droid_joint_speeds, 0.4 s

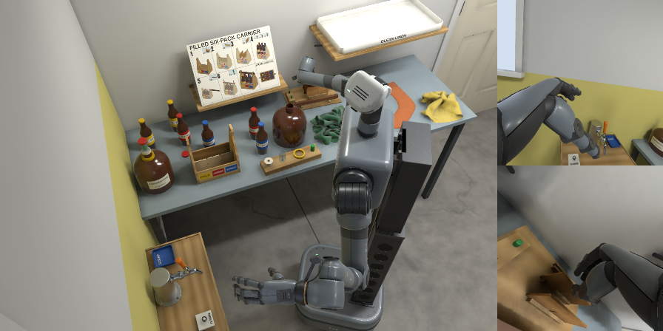R joints 2 62 -6 49 24 -52 44, 330 -847 109, -35 -19 -92, 45 -89 1, 17, tips 17 30 123, 25 63 125, 6 63 124, -13 40 67. L joints -11 19 79 141 83 -87 31, 313 513 475, 70 -46 -55, -69 -64 -34, 96, tips 17 13 122, 29 -106 123, 6 -107 125, -18 -107 121. Torso joints 776. Base. Camera 154 973 1565, 19 -61 -77, -97 -24 -6

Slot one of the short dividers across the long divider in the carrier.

[0.14, -0.12, -0.12, -0.26, -0.08, 0.16, 0.04, 0.95, 0.000, 0.007, 0.000, -0.001, -0.015, 0.000, 0.000, -0.015, 0.000, 0.000, 0.000, 0.000, 0.00, 0.00, 0.00, 0.00, 0.00, 0.00, 0.00, 0.00, 0.000, 0.000, 0.000, 0.000, 0.000, 0.000, 0.000, 0.000, 0.000, 0.000, 0.000, 0.000, 0.000, 0.000, 0.000, 0.000]
